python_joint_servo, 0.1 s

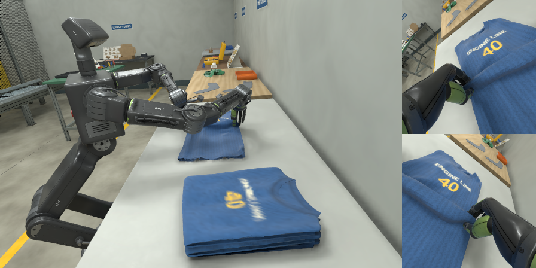R joints 71 21 -55 49 88 -72 -42, 637 -124 39, -6 6 -100, 48 88 3, 3, tips 18 41 122, 23 61 126, 5 59 126, -12 53 122, -27 55 109. L joints 94 -2 -104 93 74 -110 157, 435 -14 39, 8 -2 -100, -47 -88 -2, 2, tips 16 -43 121, 20 -61 125, 4 -60 125, -12 -55 121, -28 -57 109. Torso joints 328. Base. Camera 34 -1072 503, 36 84 -41, 90 -43 -8
right.servo_j([1.247, 0.372, -0.969, 0.860, 1.528, -1.251, -0.738])
right.gripper.move(0.003)
right.move_thumb(0.018, 0.041, 0.122)
right.move_index(0.023, 0.061, 0.126)
right.move_middle(0.005, 0.059, 0.126)
right.move_ring(-0.012, 0.053, 0.122)
right.move_little(-0.027, 0.055, 0.109)
left.servo_j([1.632, -0.030, -1.809, 1.630, 1.286, -1.914, 2.742])
left.gripper.move(0.002)
left.move_thumb(0.016, -0.043, 0.121)
left.move_index(0.020, -0.061, 0.125)
left.move_middle(0.004, -0.060, 0.125)
left.move_ring(-0.012, -0.055, 0.121)
left.move_little(-0.028, -0.057, 0.109)
torso.move(0.328)
base.move(0.000, 0.000, 0.000)

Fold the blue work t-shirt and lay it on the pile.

right.servo_j([1.275, 0.380, -0.982, 0.871, 1.543, -1.266, -0.718])
right.gripper.move(0.000)
right.move_thumb(0.019, 0.067, 0.109)
right.move_index(0.020, 0.041, 0.118)
right.move_middle(0.005, 0.048, 0.121)
right.move_little(-0.027, 0.054, 0.109)
left.servo_j([1.663, -0.027, -1.794, 1.637, 1.315, -1.926, 2.736])
left.gripper.move(0.000)
left.move_thumb(0.019, -0.066, 0.109)
left.move_index(0.020, -0.043, 0.118)
left.move_middle(0.005, -0.052, 0.121)
left.move_ring(-0.013, -0.055, 0.121)
